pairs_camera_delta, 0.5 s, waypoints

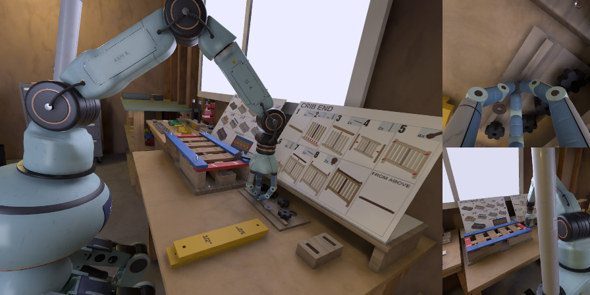R 126 158 666, -8 96 28, 89 -6 46, 10, tips 0 -11 147, 12 7 147, -12 7 147. Base. Camera 340, 8 -96 -28

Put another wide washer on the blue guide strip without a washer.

position x=+0 y=-7 z=-2 rotation rx=+0.0 ry=+0.0 rz=+0.1 grip=-10 thumb thumb_x=+0 thumb_y=+6 thumb_z=-2 index index_x=-8 index_y=-5 index_z=-4 middle middle_x=+8 middle_y=-5 middle_z=-4 | base forward=+0 left=+0 turn_left=+0.0
